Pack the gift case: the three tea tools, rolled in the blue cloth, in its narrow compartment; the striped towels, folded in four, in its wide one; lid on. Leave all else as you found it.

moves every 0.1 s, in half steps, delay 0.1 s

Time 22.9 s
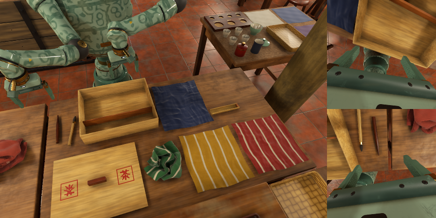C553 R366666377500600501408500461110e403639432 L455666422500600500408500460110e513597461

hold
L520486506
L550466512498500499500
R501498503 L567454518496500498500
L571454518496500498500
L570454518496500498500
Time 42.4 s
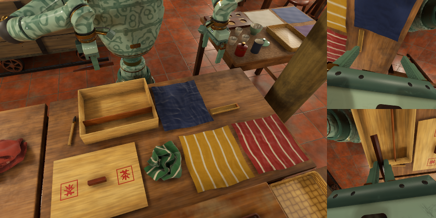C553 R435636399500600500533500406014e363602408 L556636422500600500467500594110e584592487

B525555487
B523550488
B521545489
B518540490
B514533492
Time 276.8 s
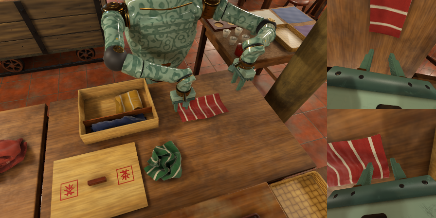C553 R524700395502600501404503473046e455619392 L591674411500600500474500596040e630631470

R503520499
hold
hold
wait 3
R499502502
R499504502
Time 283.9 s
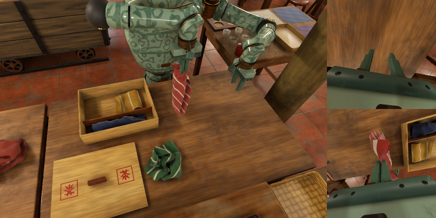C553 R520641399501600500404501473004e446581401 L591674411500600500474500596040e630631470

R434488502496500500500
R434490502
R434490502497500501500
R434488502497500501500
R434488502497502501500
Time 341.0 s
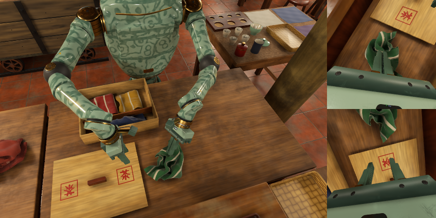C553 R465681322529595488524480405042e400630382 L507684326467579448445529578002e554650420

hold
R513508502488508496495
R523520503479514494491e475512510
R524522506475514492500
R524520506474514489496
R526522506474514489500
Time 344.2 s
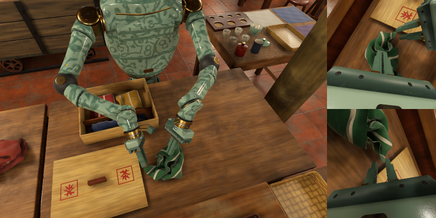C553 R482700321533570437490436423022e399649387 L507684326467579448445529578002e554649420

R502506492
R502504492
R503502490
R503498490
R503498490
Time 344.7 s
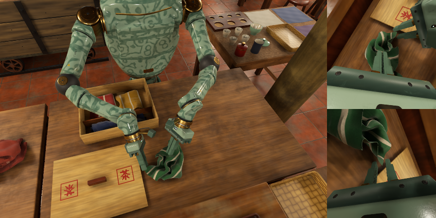C553 R482702318533571438490437423022e402649386 L507684326467579448445529578002e554649420

R505498491
R505500491
R503500490
R502498492
R500498496
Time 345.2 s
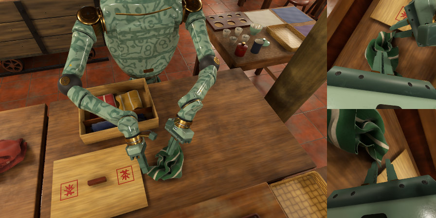C553 R483702315533571438490437423022e404648386 L507684326467579448445529578002e554649420

hold
hold
R501502498507496508500
R503504499515494514500
R504502500519492516500
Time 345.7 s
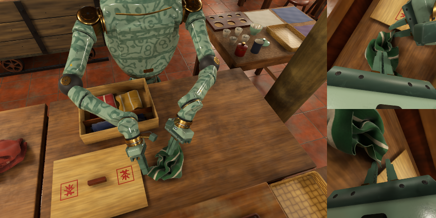C553 R483702315532572439491438422022e406647385 L507684326467579448445529578002e554650420

R503502499519492516500
R501500498519492516500
R502500501517492515489
R503500504511496510500e523484494
R500500504503500504480
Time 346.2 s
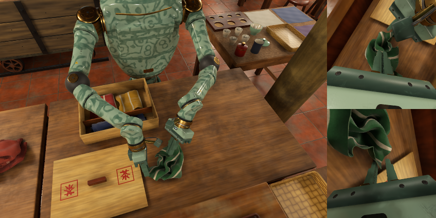C553 R484703314524586454506452413022e415642382 L507684326467579448445529578002e554649420

R499502506
R499502506500500500500
hold
hold
R499500502
hold
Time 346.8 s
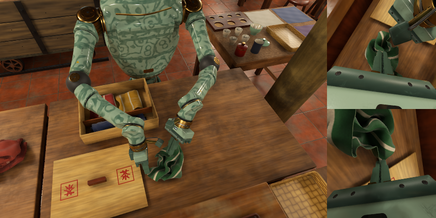C553 R484704315522588457509455411002e416641382 L507684326467579448445529578002e554650420

hold
R499480506502496501500 L518490509498506499500
R498460513504492502500 L536482518499512497500
R500450513503492504500 L542478524499516497500
R500452513503492504500 L540476523498516499500
R500452513504492502500 L538478522498516499500
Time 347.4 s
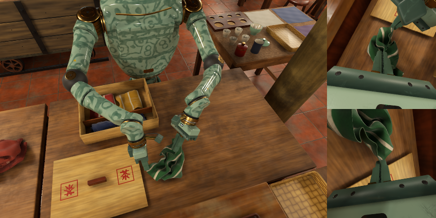C553 R484697317523589460513456411002e413638381 L513681329465579450452530582002e560650422

R498452513505492503500 L540480523499516497500
R498454513504492505500 L540480523499516497500
R500454513504492502500 L540478523499514497500
R503452517504496502500 L534472522500510500500
R504452522505498503500 L527466523504504502500
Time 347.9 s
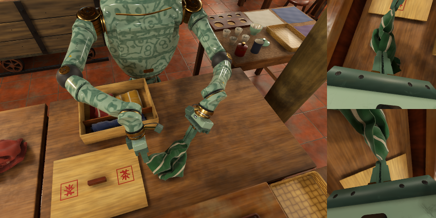C553 R484684320523590464521459411002e411632380 L524675335459579454465532588002e570649426

R504450522506500501500 L524464523504502502500
R504452522506500501500 L524466523503502504500
R506454523506500501500 L522466523
R508452524506498501500 L522466523504502502500
R505452525506498501500e503464499 L524466523504502502500
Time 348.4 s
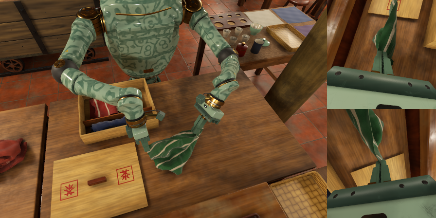C553 R485671326522592469522464409002e410624379 L531666341456579457466530589002e578645430

R505452525506500501500 L524466523503502504500
R506452523505500503500 L523466525503502504500
R507452522504500502500 L524466523504500502500
R505452521 L520460522
R505450521502500501500 L516452522
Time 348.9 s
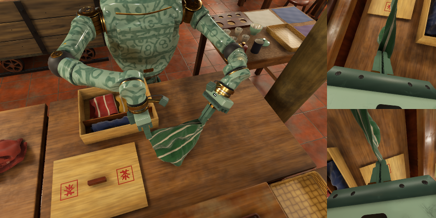C553 R487658333521594473523469408002e411615379 L538657348454579460466526590002e584641433

R507448522 L517450520
R507448522 L517450520
R508448520 L519452521
R508448520 L517454520
R506448519 L517452520
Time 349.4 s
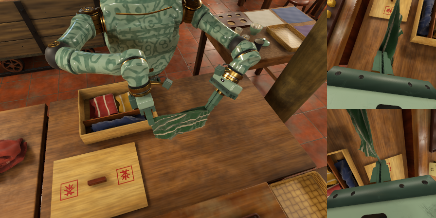C553 R489644338521594474524469408002e412607380 L542644353453579460466526590002e589634436

R504452518 L518456518
R503470513 L512472513
L504490505500500500495
hold
hold
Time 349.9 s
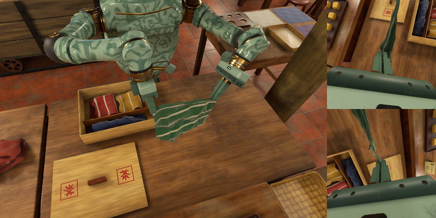C553 R491635342521594474524469408002e414601381 L545635357453579460466526590002e591628437

R499498502
hold
hold
hold
hold
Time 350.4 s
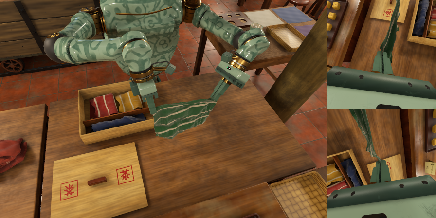C553 R491635342521594474524470408002e414601381 L545635357453579460466526590002e591629437

hold
hold
hold
hold
hold
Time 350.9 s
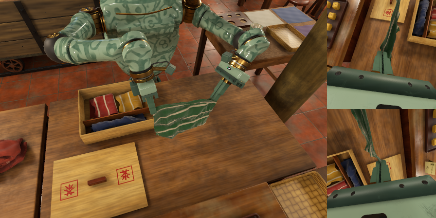C553 R491635342521594474524470408002e414601381 L545635357453579460466526590002e591629437

hold
hold
hold
hold
hold
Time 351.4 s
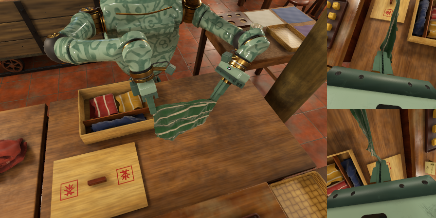C553 R491635342521594474524470408002e414601381 L545635357453579460466526590002e591629437

hold
hold
hold
hold
hold
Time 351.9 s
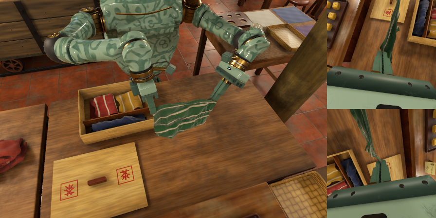C553 R491635342521594474524470408002e414601381 L545635357453579460466526590002e591629437

hold
hold
hold
hold
hold
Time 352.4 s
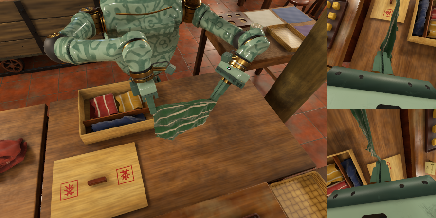C553 R491635342521594474524470408002e414601381 L545635357453579460466526590002e591629437

hold
hold
hold
hold
R512498520 L514498521503502499500
R527498539503500499500 L529498540
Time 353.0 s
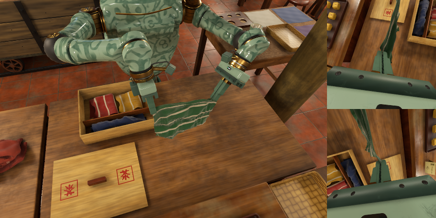C553 R491635342521594474524470408002e414601381 L545635357453579460466526590002e591629437

R534498547 L534498547502500501500
R534498547504500502500 L534500547504500502500
R534498544 L534500544504502500500
R532498543504500500500 L534498544504502500500
R531498545 L533498546
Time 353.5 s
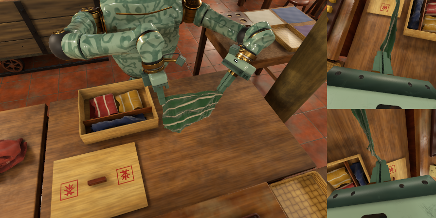C553 R500635353520595476524472407002e419598382 L553635368453580462467524591002e599629447

R533498546 L533498546503502499500
R533500546504500502500 L534500547504502500500
R534500544 L534500544
R532498543504498500500 L532498543504502502500
R528498546 L530498547
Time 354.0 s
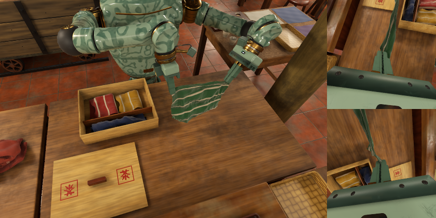C553 R509635365520596479524474406002e427595384 L562635380452580465468521592002e606628459

R516500553504500500500 L516500553504502500500
R501500559 L501502559504502500500
R494500560504500500500 L496500561504502500500
R493500562506498501500 L493500562504502502500
R493502562505498503500 L493502562505502503500
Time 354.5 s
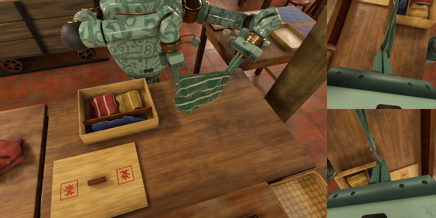C553 R512635380520596482524477406002e429591385 L566635395451581468469518593002e610627473

R493502562505500503500 L496500561
R493500562506500501500 L495500563504502500500
R495500563506500501500 L492500563504502500500
R493500562 L493502562505502503500
R494502560505500503500 L494502560
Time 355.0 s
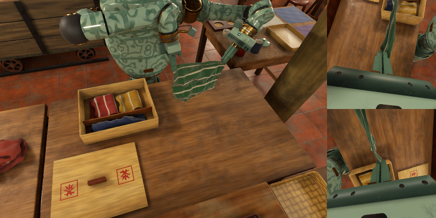C553 R510636397518597487525482405002e430587387 L564636412450581471470515594002e612623489

R496502561506500501500 L495500563504502500500
R495502558504498500500 L495500558504502500500
R493502544 L494504542
R494506526502500501500 L495508527502500501500
R495508515 L496508516
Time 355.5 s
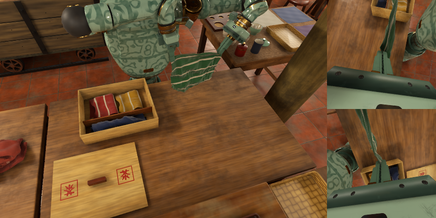C553 R509636412518598489526485404002e432582390 L562637427449582474471512595002e610615506

R495510513 L495508513
R497512505 L496512507
R499514497 L501514498
R502514492 L504514493
R503514490 L503516490
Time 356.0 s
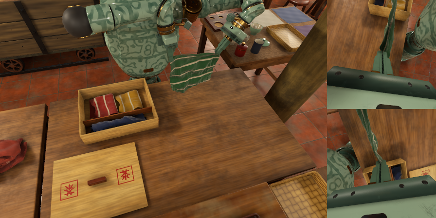C553 R508640415517598490525486404002e433583389 L562640429448582474470511595002e609613511

R504516484 L504518484
R505518473 L506518474
R507520468 L509520469
R507520468 L509520469
R507520470 L508520471
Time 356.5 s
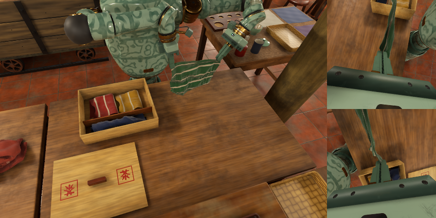C553 R510645409517598490525486404002e433588387 L563645424448582475471511595002e611616505

R507520470 L507520470
R507522468 L507520468
R508524466 L511522465
R509522464 L511524465
R509522464 L509524464
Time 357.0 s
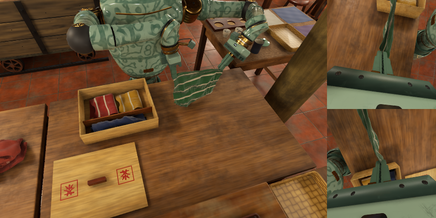C553 R512651400517598490525486404002e433595384 L566651414448581475471511595002e612623496

R507524463 L509524464
R507524463 L509524464
R509522464 L509524464
R509522464 L508522466
R507524463 L509522464
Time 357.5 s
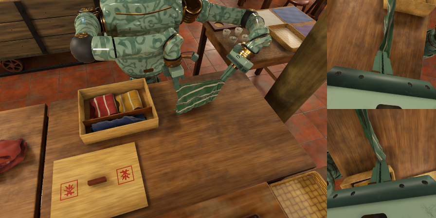C553 R515658389517598491525486404002e434602383 L569658404448581475471511595002e612629487

R507524465 L509522464
R508522466 L508524466e496512473
R507522468498500499500 L509524469
R507522468 L509522469498498499500
R507522468497500501500 L509520469
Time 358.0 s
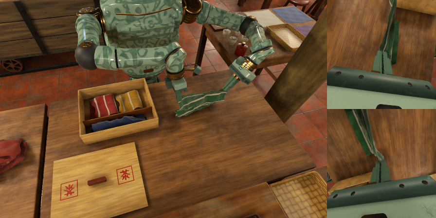C553 R517664380518598491525486404002e435609382 L571664395448582475471511595002e610634478

R507522468 L508522471498500499500
R507522470498500499500 L509524469
R507520470496500498500 L507522468498498499500
R507520468 L507522468
R507522468 L508522471
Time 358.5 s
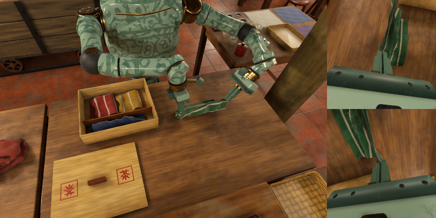C553 R520671370518598488525484405002e438615382 L574671385448581473470512595002e608638471

R507522468498500499500 L508522471497500496500
R507522470496500498500 L508522471
R507522472494502499500 L507522472496498498500
R507522472494502499500 L509522473496498498500
R507522472 L509522473496498498500
